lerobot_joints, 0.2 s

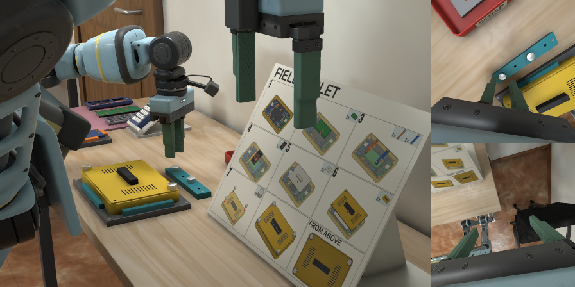R joints 45 132 18 102 138 -103 22, 364 -404 1102, -1 -1 -100, 0 -100 1, 110. L joints 125 56 -81 103 91 -98 -3, 530 309 821, -1 1 -100, -77 -64 1, 28. Torso joints 253. Base. Camera 21 -1011 1283, 40 87 -31, 90 -43 -3
{"right_j1.pos": 44.8, "right_j2.pos": 132.3, "right_j3.pos": 17.9, "right_j4.pos": 102.2, "right_j5.pos": 138.0, "right_j6.pos": -103.0, "right_j7.pos": 21.5, "right_grip.pos": 100, "left_j1.pos": 124.8, "left_j2.pos": 55.6, "left_j3.pos": -81.2, "left_j4.pos": 102.6, "left_j5.pos": 91.1, "left_j6.pos": -98.2, "left_j7.pos": -3.1, "left_grip.pos": 26, "t1.pos": 253.1, "forward.pos": 0.0, "left.pos": 0.0, "turn_left.pos": 0.0}

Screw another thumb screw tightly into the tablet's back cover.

{"right_j1.pos": 44.8, "right_j2.pos": 132.2, "right_j3.pos": 17.8, "right_j4.pos": 102.2, "right_j5.pos": 138.0, "right_j6.pos": -103.0, "right_j7.pos": 21.5, "right_grip.pos": 100, "left_j1.pos": 123.5, "left_j2.pos": 55.6, "left_j3.pos": -81.4, "left_j4.pos": 102.5, "left_j5.pos": 90.1, "left_j6.pos": -97.1, "left_j7.pos": -0.3, "left_grip.pos": 26, "t1.pos": 253.1, "forward.pos": 0.0, "left.pos": 0.0, "turn_left.pos": 0.0}
